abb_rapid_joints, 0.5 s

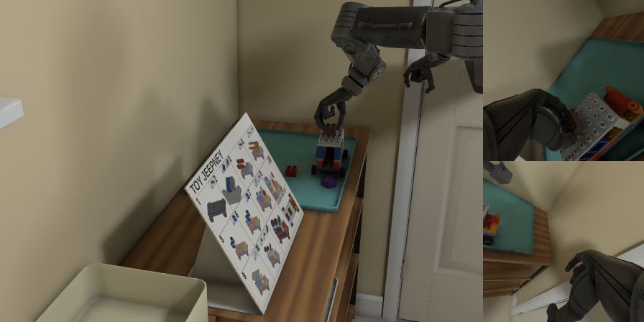R joints 21 65 -40 127 28 -73 64, 452 -278 977, 0 0 -100, 99 -17 0, 40, tips 13 3 97, 13 75 98, 5 37 62, -8 34 55, -18 33 50. L joints 85 -2 -124 71 64 -81 114, 546 22 917, -12 18 -98, -84 -54 0, 27, tips 13 -18 105, 20 -58 106, 6 -59 105, -9 -36 47, -18 -35 42. Torso joints 832. Base. Camera -464 1382 1570, 65 -64 -41, -71 -71 -1
T_ROB_R: MoveAbsJ [20.8,64.7,-40.0,127.2,28.0,-73.4,64.3], vmax, fine, tool0;
T_ROB_R: g_MoveTo 40.1;
T_ROB_R: Set_thumb [12.9,3.5,97.3];
T_ROB_R: Set_index [12.6,75.4,98.4];
T_ROB_R: Set_middle [5.3,37.0,62.0];
T_ROB_R: Set_ring [-8.3,33.8,55.1];
T_ROB_R: Set_little [-17.9,33.0,49.7];
T_ROB_L: MoveAbsJ [85.3,-2.1,-123.7,70.8,64.1,-80.9,113.6], vmax, fine, tool0;
T_ROB_L: g_MoveTo 27.3;
T_ROB_L: Set_thumb [13.2,-18.4,104.8];
T_ROB_L: Set_index [20.1,-57.9,105.5];
T_ROB_L: Set_middle [5.7,-58.5,105.0];
T_ROB_L: Set_ring [-8.8,-35.6,46.9];
T_ROB_L: Set_little [-18.3,-34.9,42.4];
Set_torso [831.5];
Set_base [0.0,0.0,0.0];

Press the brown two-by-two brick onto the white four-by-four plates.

T_ROB_R: MoveAbsJ [20.7,64.8,-40.0,127.2,28.0,-73.4,64.3], vmax, fine, tool0;
T_ROB_R: g_MoveTo 40.2;
T_ROB_R: Set_thumb [13.5,3.1,97.2];
T_ROB_R: Set_index [13.3,75.1,98.4];
T_ROB_R: Set_middle [5.3,37.0,62.1];
T_ROB_R: Set_ring [-8.3,34.0,55.7];
T_ROB_R: Set_little [-17.7,33.0,49.8];
T_ROB_L: MoveAbsJ [84.5,-2.0,-123.7,70.9,63.5,-80.4,114.9], vmax, fine, tool0;
T_ROB_L: g_MoveTo 12.4;
T_ROB_L: Set_thumb [14.5,-30.3,102.6];
T_ROB_L: Set_index [19.2,-51.3,104.3];
T_ROB_L: Set_middle [5.3,-54.6,104.0];
T_ROB_L: Set_ring [-9.0,-35.8,46.6];
T_ROB_L: Set_little [-17.9,-34.9,42.4];
